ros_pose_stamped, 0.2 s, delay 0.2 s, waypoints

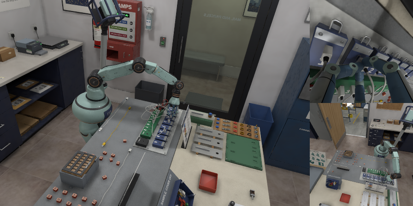R 627 62 946, -3 -37 -93, 2 -93 37, 4, tips 0 -4 141, 13 2 145, -13 2 145. Base. Camera 877 -1500 2023, -21 82 -53, 95 29 8
pose: {position: {x: 0.6266, y: 0.0616, z: 0.9461}, orientation: {x: 0.982, y: 0.006, z: -0.016, w: 0.188}}
gripper: {position: 0.0041}
thumb: {thumb_x: 0.0000, thumb_y: -0.0040, thumb_z: 0.1412}
index: {index_x: 0.0129, index_y: 0.0023, index_z: 0.1450}
middle: {middle_x: -0.0127, middle_y: 0.0025, middle_z: 0.1449}
base: {forward: 0.0000, left: 0.0000, turn_left: 0.000}

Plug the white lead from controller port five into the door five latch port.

pose: {position: {x: 0.6265, y: 0.0648, z: 0.9427}, orientation: {x: 0.979, y: 0.005, z: -0.015, w: 0.204}}
gripper: {position: 0.0127}
thumb: {thumb_x: 0.0000, thumb_y: 0.0078, thumb_z: 0.1334}
index: {index_x: -0.0161, index_y: -0.0091, index_z: 0.1249}
middle: {middle_x: 0.0155, middle_y: -0.0097, middle_z: 0.1248}
base: {forward: -0.0003, left: 0.0000, turn_left: 0.000}
